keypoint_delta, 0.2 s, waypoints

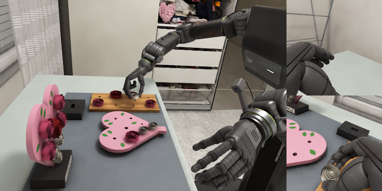R -1 395 803, 12 88 -46, -97 0 -26, 23, tips 12 22 104, 20 57 105, 5 57 104, -8 34 50, -18 33 45. L 120 269 310, -79 61 2, 23 27 93, 81, tips 13 10 103, 18 -89 104, 3 -90 105, -11 -90 102, -24 -88 86. Base. Camera 480, 3 44 90, 100 -8 0

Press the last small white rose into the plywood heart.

R512491446489494487517494494t503526490i498486495m499488495r500500499l500500499 L500500500 B500500500
